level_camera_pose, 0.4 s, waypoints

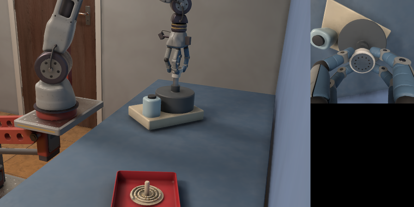R 98 345 1363, 0 100 0, 55 0 83, 27, tips 19 -21 145, 18 22 145, -18 23 146, -18 -23 145. Camera 551, 1 34 94, 100 -4 0
R525586591500600500555500583027t500500500i500500500m500500500r500500500

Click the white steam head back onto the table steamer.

R524586591500600500555500583030t500499500i500501500m500501500r500499500
